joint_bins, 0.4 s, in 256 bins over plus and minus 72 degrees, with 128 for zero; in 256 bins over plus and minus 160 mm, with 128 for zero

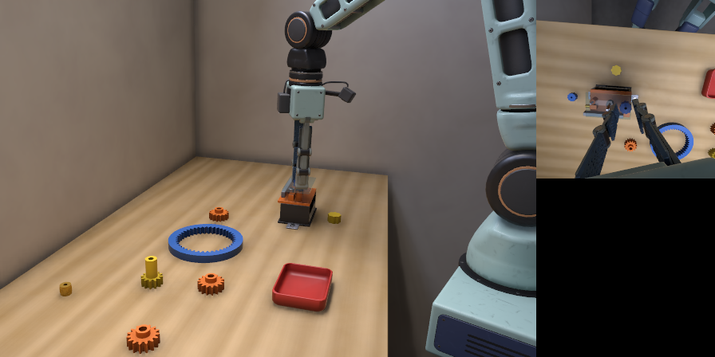R joints -5 10 -11 112 2 58 -49, 438 -39 104, 0 0 -100, -66 75 0, 32. Torso joints 274. Base. Camera -37 765 397, 54 -78 -31, -82 -58 3

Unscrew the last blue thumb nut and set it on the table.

113 129 111 128 132 128 210 58 128 128 128 128
